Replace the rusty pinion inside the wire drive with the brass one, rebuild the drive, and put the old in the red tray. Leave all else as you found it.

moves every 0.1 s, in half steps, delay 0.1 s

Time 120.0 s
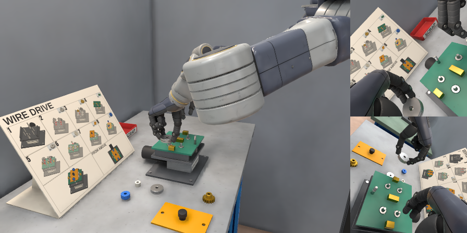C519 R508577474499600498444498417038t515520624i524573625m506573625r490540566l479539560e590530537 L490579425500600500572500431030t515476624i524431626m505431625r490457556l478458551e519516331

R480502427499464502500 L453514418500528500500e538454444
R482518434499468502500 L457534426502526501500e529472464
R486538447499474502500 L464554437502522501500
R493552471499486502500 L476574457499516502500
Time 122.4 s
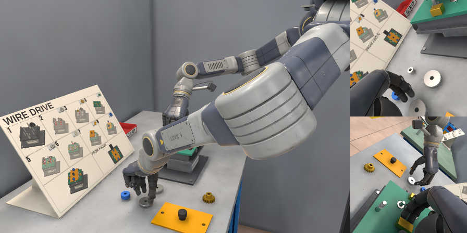C519 R503593461499600497464496407014t515531624i524561625m507561626r490540566l479539560e578538526 L479606407499600500556501417038t515480624i524427626m506427625r490457557l478458552e528522324

Rt500505500i500497500m500499500 L515410481500508500500r500501504l501503504e507432472
Rt500505500i499501500 L522410469500512500500m501500500r500502506l501502504
Rt500504499i499497499m500496499 L529412462500516500500r500501505l500500503
Rt501512496i498492498m499491497r500500498l500501498 L533418460500518500500r500502503l500500503
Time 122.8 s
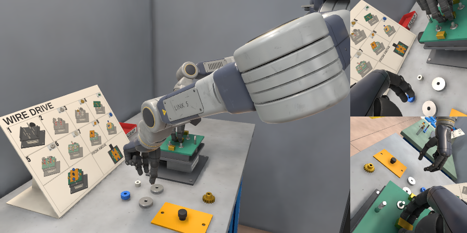C519 R504593461499600497464497407011t515534625i524561626m507560626r490540566l479539560e578538526 L483589401499600500549501413038t515480624i524427626m506427625r490460564l479461557e533509316

Rt502519492i498488496m499487494r500500497l501500497 L529436464500516497500r500500502
R502498501t502521492i498488496r500500497l501500497 L519454474500512497500
R502496501t503522491i498487495m499487494r500500497l501500497 L510474488l501500501
R502492501r500500497 L505492497500502500500e501490498
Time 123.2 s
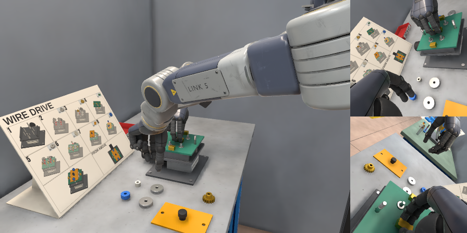C519 R503593461499600497464497407009t515535624i523558625m506558625r490540562l479539556e578538526 L487579395500600500541500409038t515480624i524427626m507427625r490460566l479461559e541505310

R502484501i498488496r500500497l500500498 Le495494503
R503476503r500500497l500500498
R504464501
R503454503t502522492r500501498l500501498e492474509
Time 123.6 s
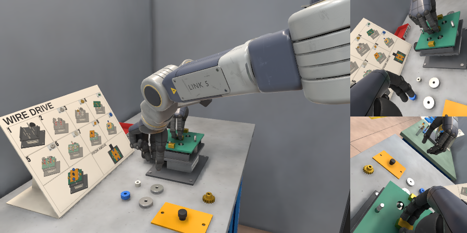C519 R503587461499600497464497407008t515535624i523558626m506558626r490540559l479539553e578536527 L487579394500600500541500409038t515480624i524427626m507427625r490460566l479461560e541504310

R503448503e490470510
R507448504e496474512 L503498503
R528460523r500501499l500501499
R553472546
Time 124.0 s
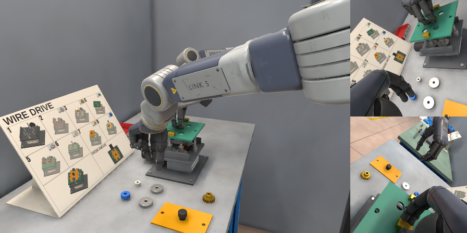C519 R506579463498600497464497407009t515534624i523558626m506558626r490541557l479541552e579531530 L487579395500600500541500409038t515480624i524427626m507427625r490460566l479461560e540504310

R570486563
R579494567t502523491r499501499l500501499e583506537
R581498569e588504531
R580498570e592504523
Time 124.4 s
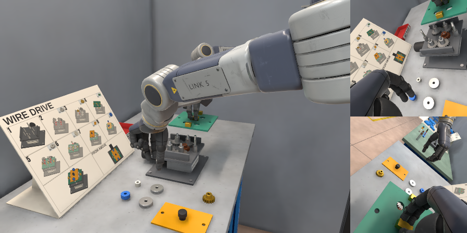C519 R522577478498600497464496407008t515534624i523558626m506558626r490542556l478542551e598533539 L488579395500600500541500409038t515480624i524427626m507427625r490460566l479461560e540504310

R578500569e593506516
R577508568e592506508
R575526564e587512498
R567546557e577518488
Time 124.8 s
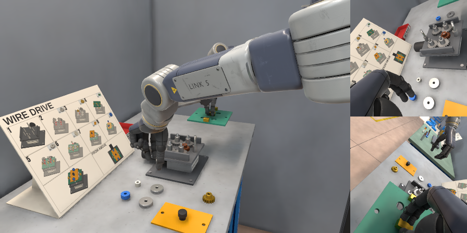C519 R538580492498600497464496407008t515534624i523558626m506558626r490542556l478542551e619535540 L487579395500600500541500409038t515480624i524427626m507427625r490460566l479461560e540504310

R551568542e556526481
R533586527e532532477
R515596513e512536476
R505596504e498536477
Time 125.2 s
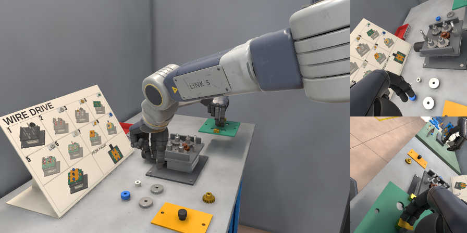C519 R546599499498600496464496407008t515534624i523558626m506558626r490542556l478542551e629542535 L488579395500600500541500409038t515480624i524427626m507427625r490460566l479461560e540504310

R503584500e492532481
R504564498e491524485
R503542500
R501524498
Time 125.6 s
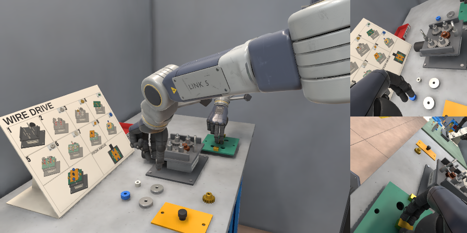C519 R546614499499600497464496407008t515534624i523558626m506558626r490542556l478542551e628548531 L487579395500600500541500409038t515480624i524427626m507427625r490460566l479461560e540504310

R501510498500500500500
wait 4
R503500500t501512496i499494498m500494497
Rt500499500i500499500m500499500
Rt500499500i500502500m500501500
R503496500t500498500i500503500m500503500
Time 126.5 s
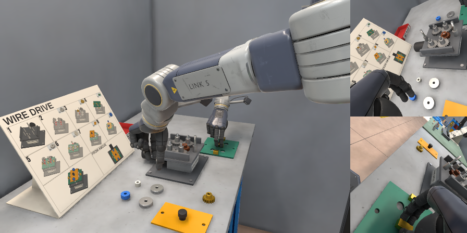C519 R546616499499600497464496407011t514532625i523558626m506558626r490542556l478542551e627549531 L487579395500600500541500409038t515480624i524427626m507427625r490460566l479461560e540504310

R502478501t500497500i500504500m500504500
R502456501t500495500i500506500m500506500r500499502l500499501
R503434500t501497500r501497503l501497503
R501418498r500499506l500499504e502466523
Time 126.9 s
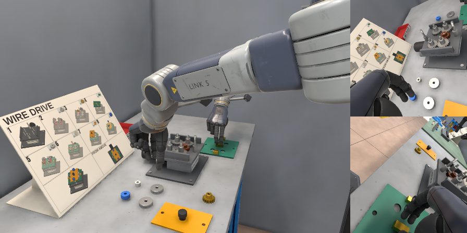C519 R546609499499600497464496407021t514528625i523564626m506564626r490541557l478541551e628546533 L487579395500600500541500409038t515480624i524427626m507427625r490460566l479461560e540504310

R498406496500502500500r500500504l500499503e497460526
R493404489500506500500r500499503l501499505e494462523
R482408478500514500500r500500502e485468521
R471418466500522500500r500500502l501500504
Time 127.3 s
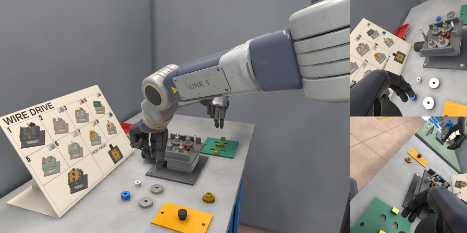C519 R545589498498600497461497408023t515528625i523566626m506566626r490539562l479539557e627537538 L488579395500600500541500409038t515480624i524427626m507427625r490460566l479461560e540504310

R460442454500528500500r500500502l500500502
R454466449501532498500r500500502
R452484445501534498500
R452494445500536500500r500501501e448498501
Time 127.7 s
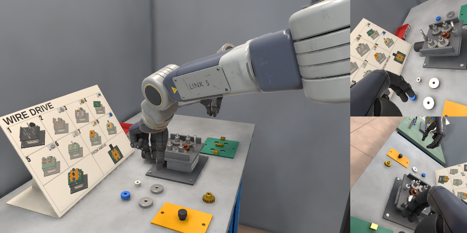C519 R534578486499600499439498421023t515528625i523566626m506566626r490540565l479539560e618535540 L487579395500600500541500409038t515480624i524427626m507427625r490460566l479461560e540504310

R453498446500536500500
R453500446500536500500
R453500446500536500500
R453498446500534500500
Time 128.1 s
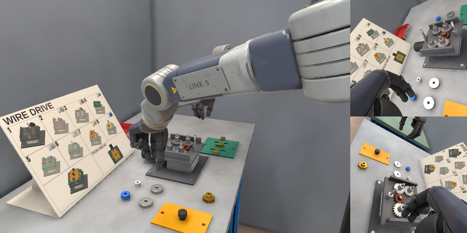C519 R524578476500600499422499437023t515528625i523566626m506566626r490540566l479539560e604536538 L487579395500600500541500409038t515480624i524427626m507427625r490460566l479461560e540504310

R453498446502534501500
R453502446502536501500
R456516449500534500500e430518459
R461532456500530500500e444520457
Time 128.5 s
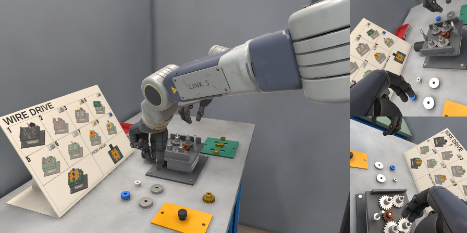C519 R513578464500600500409500460023t515528625i523566626m506566626r490540566l479539560e588540531 L487579395500600500541500409038t515480624i524427626m507427625r490460566l479461560e540504310

R476544473500518500500
R493544489500508500500
R503528500
hold
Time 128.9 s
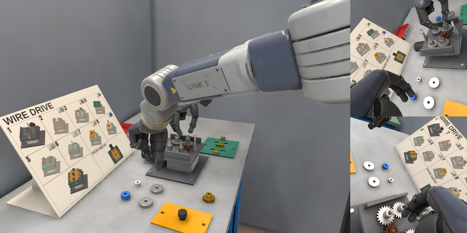C519 R508587458501600500404501471023t515528625i523566626m506566626r490540566l479539560e585544526 L487579395500600500541500409038t515480624i524427626m507427625r490460566l479461560e540504310

hold
hold
hold
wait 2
R503498503
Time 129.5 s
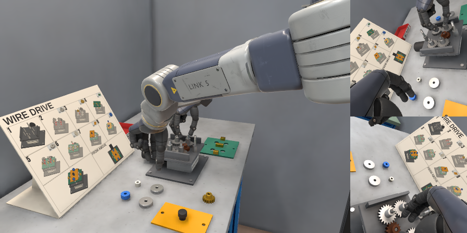C519 R508587459500600500404500471023t515528625i523566626m506566626r490540566l479539560e586545526 L487579395500600500541500409038t515480624i524427626m507427625r490460566l479461560e540504310

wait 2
R502500501
hold
R502506501
R502520501
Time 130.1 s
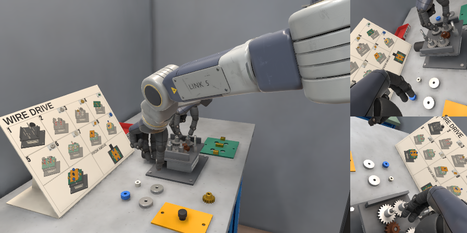C519 R508588459500600500404500471023t515528625i523566626m506566626r490540566l479539560e586545526 L487579395500600500541500409038t515480624i524427626m507427625r490460566l479461560e540504310

R502532501
R503536500
R504532501
R504524501e504506498
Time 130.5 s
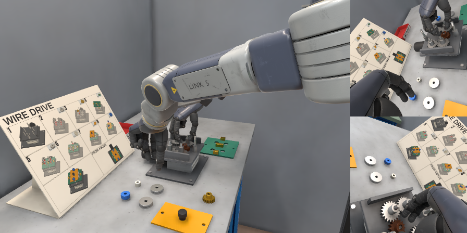C519 R508595459500600500404500471023t515528625i523566626m506566626r490540566l479539560e588548524 L487579395500600500541500409038t515480624i524427626m507427625r490460566l479461560e540504310

R503516500
R502506501502500501500
hold
hold
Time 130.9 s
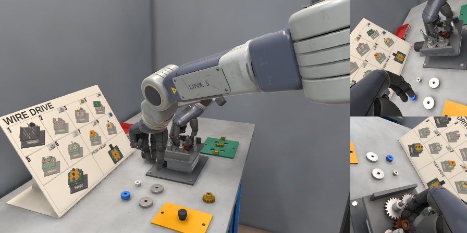C519 R508598459500600500404500471023t515528625i523566626m506566626r490540566l479539560e588548524 L487579395500600500541500409038t515480624i524427626m507427625r490460566l479461560e540504310

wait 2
R502500501t500506500i500494500m500493500
hold
Rt500506500i500493500m500494499
Rt500504499i500497499m500497498
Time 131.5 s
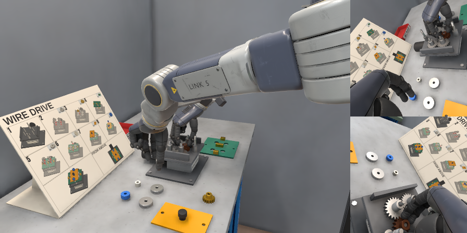C519 R508598459500600500404500471013t515532625i523561626m506560626r490540566l479539560e588548524 L487579395500600500541500409038t515480624i524427626m507427625r490460566l479461560e540504310

Rt501512496i499494498m500494497r500500498l500501498
Rt502520492i498491496m500491495r500500497l501500497
Rt502521492i498490496m499490495r500500497l501500497
Rt501513495i499494497m499493497r500500497l501501497
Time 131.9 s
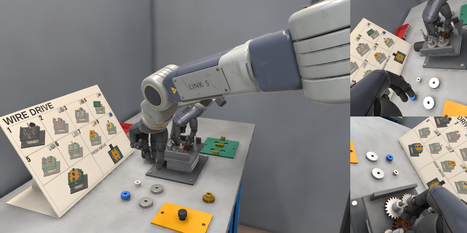C519 R508598459500600500404500471009t516535624i523559625m506559625r490540563l479539557e588548524 L487579395500600500541500409038t515480624i524427626m507427625r490460566l479461560e540504310

Rr500500497l501500498
Ri499493498r500500497l500500498
R503496500r500500497l500500498
R503492500
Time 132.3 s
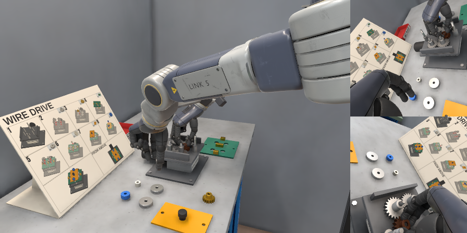C519 R508598459500600500404500471009t516535624i524559625m505558624r490540560l479540554e588548524 L487579395500600500541500409038t515480624i524427626m507427625r490460566l479461560e540504310

R503482500r500501498l500501498
R503472500
R503454500
R503440500t500513496m501495498r499501499l500501499e481474510
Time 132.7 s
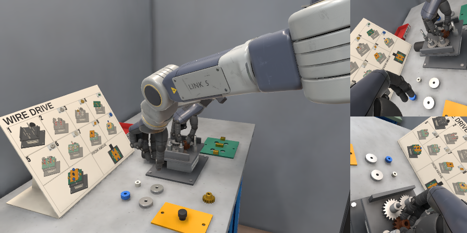C519 R508592459500600500404500471008t515535623i524559625m505558625r490541558l479541552e587547525 L487579395500600500541500409038t515480624i524427626m507427625r490460566l479461560e540504310

R502432501e479466514
R501432506t501515495i498491496m500494497r500501499l500501499e480468512
R490448531499504502500t502517494i498490496m499492496r500501499e496474517
R479468560499508502500t503519493i498490496m499491496
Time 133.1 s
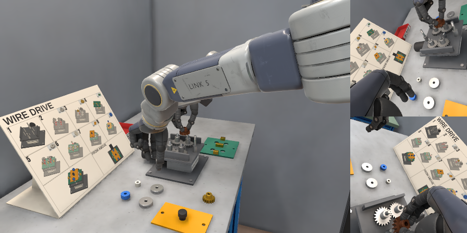C519 R507578462499600500404499472008t514535623i524558625m506558625r490542556l478542551e584540528 L487579395500600500541500409038t515480624i524427626m507427625r490460566l479461560e540504310

R471484583499512504500
R467494594499512504500
R466498599499514504500
R464498597501514506500e523490516
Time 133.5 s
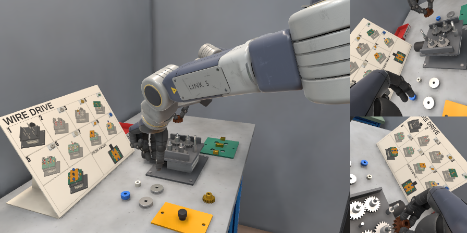C519 R501576479497600500402497479007t515535623i524558625m505558625r490543556l478542551e590538533 L487579395500600500541500409038t515480624i524427626m507427625r490460566l479461560e540504310

R466498596501514506500e517488514
R464498597501514506500e511488512
R464498597499514504500
R466498596499514504500
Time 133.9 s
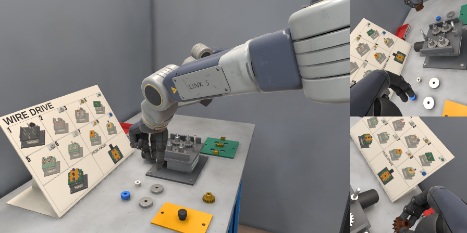C519 R492576500494600500401494490007t515536623i524558625m505558625r490543556l478542551e593536535 L487579395500600500541500409038t515480624i524427626m507427625r490460566l479461560e540504310

R466498596501514506500
R466498596501514506500
R466498596501512506500e485484503
R466496596501512506500e479482501
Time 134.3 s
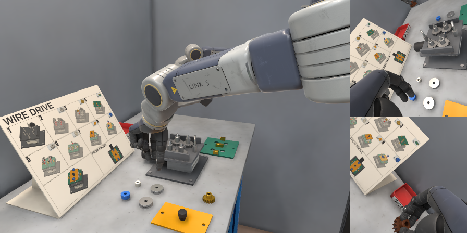C519 R484576522490600500400490501007t515536623i524558625m505558625r490543556l478542551e592534536 L487579395500600500541500409038t515480624i524427626m507427625r490460566l479461560e540504310

R466496596501514506500e474484497
R468498590501514506500e469486493
R473498574501512506500i497489496e471488492
R483498553500508503500
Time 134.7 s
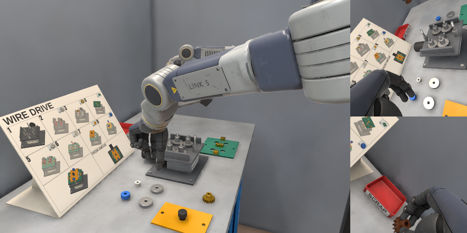C519 R475576544487599501402487511007t515535623i524558625m505558625r490543556l478542551e586530535 L487579395500600500541500409038t515480624i524427626m507427625r490460566l479461560e540504310

R493498528
hold
hold
hold
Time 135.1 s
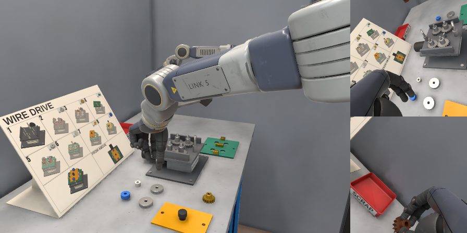C519 R474576548487599502402486512008t515535623i523559625m505558625r490543556l478542551e584530534 L487579395500600500541500409038t515480624i524427626m507427625r490460566l479461560e540504310

hold
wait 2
R503498497
hold
hold
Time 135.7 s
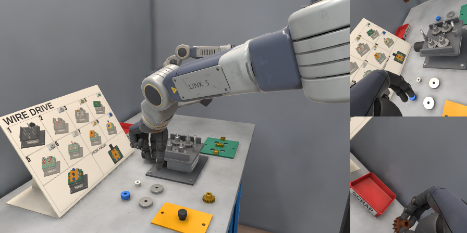C519 R474576548487599502402486513008t515535623i523559625m505558625r490543556l478542551e584530534 L487579395500600500541500409038t515480624i524427626m507427625r490460566l479461560e540504310

hold
B503500504
B513499515
B526498529
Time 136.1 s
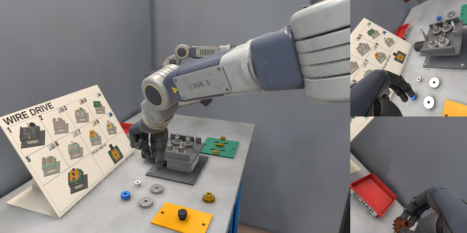C519 R468575544486599501401486509008t515535623i523559625m505558625r490543556l478542551e580530535 L486578392499600500544501410038t515480624i524427626m507427625r490460566l479461560e540504310

R493504499500500500500i498488495m501493497 B535497538
R490506502 B536497540
B531498535
B521499523
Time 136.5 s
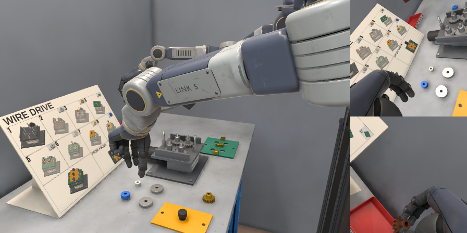C519 R440577535487599500401487499008t515535624i524558625m506558625r490543556l478542551e553530535 L474580385500600500553500415038t515480624i524427626m507427625r490460566l479461560e539504308

hold
hold
hold
hold
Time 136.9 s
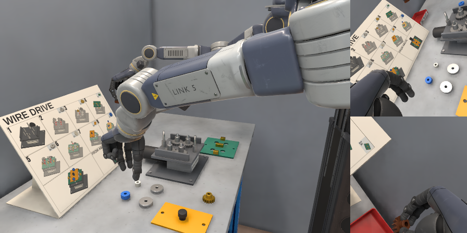C519 R440575532486599500401486498008t515535624i524558625m506558625r490543556l478542551e551530536 L476578383499600500554501416038t515480624i524427626m507427625r490460566l479461560e540504307

hold
Rt504520493
hold
hold
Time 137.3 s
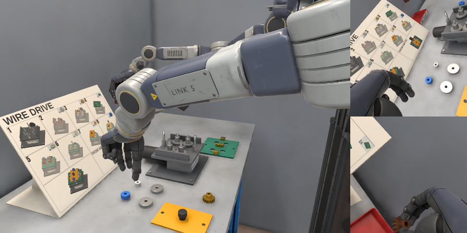C519 R438576532486599500401486498008t515535624i524558625m506558625r490543556l478542551e550530535 L474579383500600500554500416038t515480624i524427626m507427625r490460566l479461560e539504308

hold
hold
R507520495
R509546492
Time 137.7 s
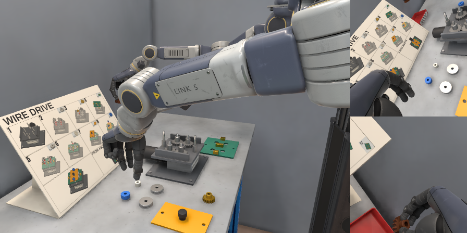C519 R439577532486599500401486498008t515535624i524558625m506558625r490543556l478542551e550531535 L475579383500600500554500416038t515480624i524427626m507427625r490460566l479461560e539504307

R509574495
R506590499
R503584500
R503560500e491518480
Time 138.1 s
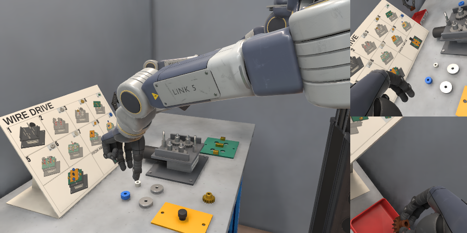C519 R440596531486599499401486498008t515535624i524558625m506558625r490543556l478542551e550539530 L475579383500600500554500416038t515480624i524427626m507427625r490460566l479461560e539504307

R503530500e493506489
R504508498e495500496
hold
hold
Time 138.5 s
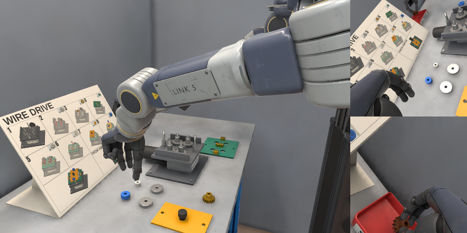C519 R440600531486599500401486498008t515535624i524558625m506558625r490543556l478542551e550539530 L475579383500600500554500416038t515480624i524427626m507427625r490460566l479461560e539504307

hold
hold
R503518500
R503536500
R503548500
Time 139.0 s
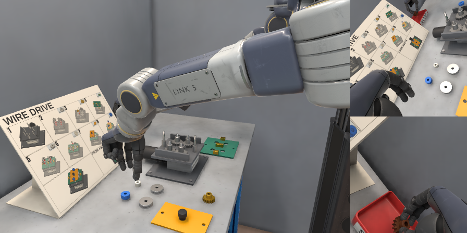C519 R440605531486599500401486498008t515535624i524558625m506558625r490543556l478542551e549541528 L475579383500600500554500416038t515480624i524427626m507427625r490460566l479461560e539504307

R500548500
R503542500
R503526500
R504512498
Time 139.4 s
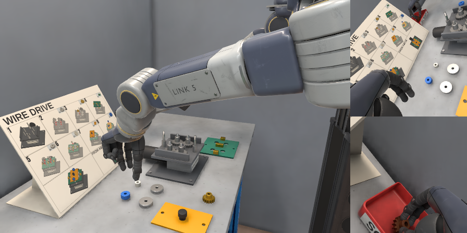C519 R440613531486599500401486498008t515535624i524558625m506558625r490543556l478542551e547544523 L474579383500600500554500416038t515480624i524427626m507427625r490460566l479461560e539504307

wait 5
R503496500
hold
hold
Rt504520492
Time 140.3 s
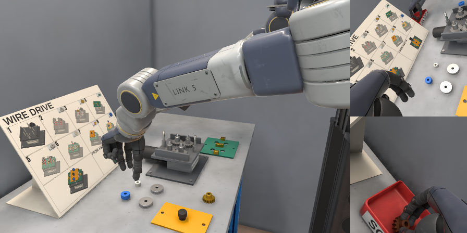C519 R440614531486599500401486498008t515535624i524558625m506558625r490543556l478542551e547544523 L475579383500600500554500416038t515480624i524427626m507427625r490460566l479461560e539504307

hold
hold
Rt502510497i499494498m500496499
Rt499500500i500499500m500499500
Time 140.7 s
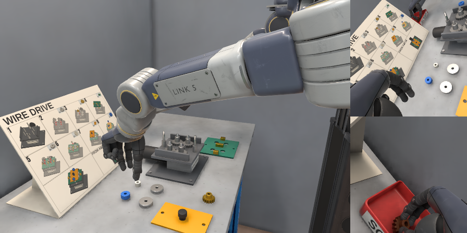C519 R440614531486599500401486498008t516536624i524559625m506558625r490543556l478542551e547544523 L475579383500600500554500416038t515480624i524427626m507427625r490460566l479461560e539504307

Rt500498500i500501500m500501500
R503494500t500497500i500502500m500503500
R503476500t500497500i500504500m500504500
R506454499t500497500i500505500m500505500r500499502l500499501
